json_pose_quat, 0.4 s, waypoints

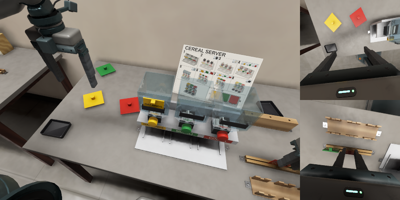R 431 -438 69, 5 0 -100, -1 100 0, 35. L 433 349 318, 0 0 -100, 1 -100 0, 114. Base. Camera 130 19 637, 64 16 -75, 24 -97 0
{"right": {"position": [0.431, -0.438, 0.069], "rotation": [0.023, -0.005, 1.000, 0.000], "gripper": 0.035}, "left": {"position": [0.433, 0.349, 0.318], "rotation": [0.002, -1.000, -0.003, 0.000], "gripper": 0.114}, "base": [0.000, 0.000, 0.000]}

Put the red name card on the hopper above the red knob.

{"right": {"position": [0.430, -0.437, 0.057]}, "left": {"position": [0.432, 0.350, 0.317]}}
